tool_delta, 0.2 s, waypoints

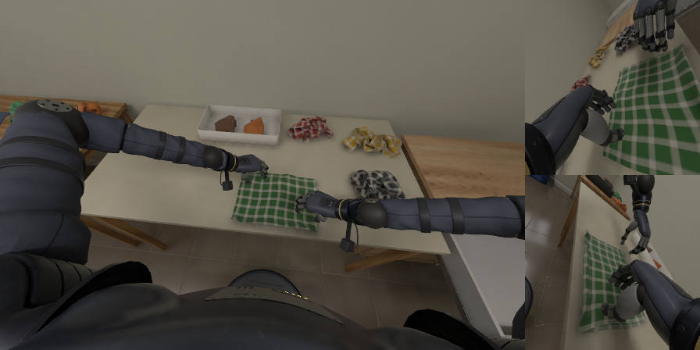R 157 587 240, -13 98 12, -82 -18 54, 43, tips 14 18 124, 21 76 125, 4 76 125, -12 76 122, -28 78 109. L -25 580 388, 16 98 9, -92 18 -34, 43, tips 15 -18 125, 21 -76 125, 4 -76 125, -13 -76 122, -28 -78 109. Base. Head 8 55. Camera 1465, 0 82 57, 100 0 0

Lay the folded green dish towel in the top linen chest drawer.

R505511501504503489501t500500500i500500500m500500500r500501500l500501500 L491482504496502511501t500500500i500500500m500500500r500499500l500500500 B500500500
